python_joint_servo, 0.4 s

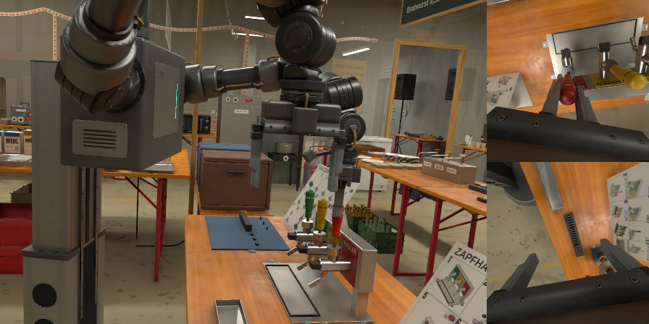R joints 141 47 -135 122 -69 25 -124, 437 -360 1170, 0 0 -100, 99 17 0, 110. L joints 102 -1 -112 75 -72 17 158, 567 28 1033, 0 0 -100, 14 99 0, 25. Torso joints 826. Base. Camera 409 -988 1287, -8 99 -15, 99 9 7
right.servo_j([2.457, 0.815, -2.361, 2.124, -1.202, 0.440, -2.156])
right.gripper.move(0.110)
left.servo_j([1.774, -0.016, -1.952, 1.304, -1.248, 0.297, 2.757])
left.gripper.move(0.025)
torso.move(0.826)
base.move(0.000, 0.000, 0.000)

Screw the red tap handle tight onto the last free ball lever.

left.servo_j([1.763, -0.017, -1.956, 1.301, -1.242, 0.287, 2.756])
left.gripper.move(0.018)
